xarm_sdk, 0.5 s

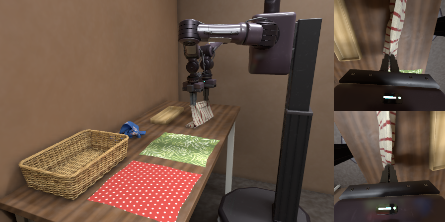R 385 -91 131, 0 4 -100, 98 -17 0, 2. L 421 58 136, 0 -3 -100, -98 17 0, 5. Base. Camera 28 1334 489, 38 -88 -29, -92 -39 -3
right.set_servo_cartesian([385.1, -90.5, 131.3, -179.7, -2.1, 80.0])
right.set_gripper_position(14)
left.set_servo_cartesian([421.0, 58.0, 135.5, -180.0, -1.8, -100.0])
left.set_gripper_position(38)
base.move(0.0, 0.0, 0.0)

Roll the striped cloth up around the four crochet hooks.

right.set_servo_cartesian([407.8, -94.2, 124.4, -179.0, -3.0, 79.5])
right.set_gripper_position(22)
left.set_servo_cartesian([443.1, 55.3, 125.4, -180.9, -3.1, -99.9])
left.set_gripper_position(36)
base.move(-0.1, 0.1, 0.0)
